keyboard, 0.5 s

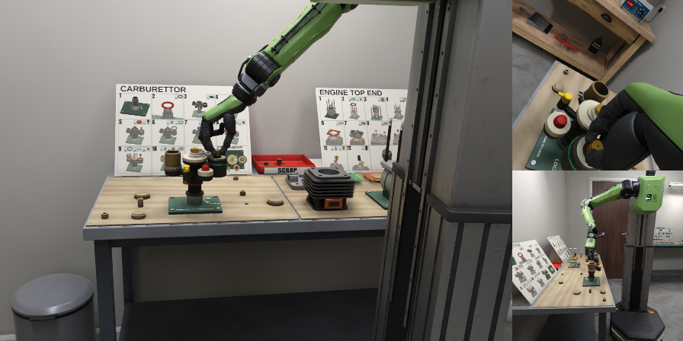R -85 267 1121, 0 100 2, -100 0 3, 7, tips 15 35 124, 24 55 125, 6 60 125, -10 40 62. Base. Camera 414, 1 27 96, 100 -4 0

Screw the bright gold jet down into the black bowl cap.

> a2 f1 k1 e21 x7 thumb 2 5 -3 index -1 -1 0 middle 0 -2 0 ring 0 1 -3
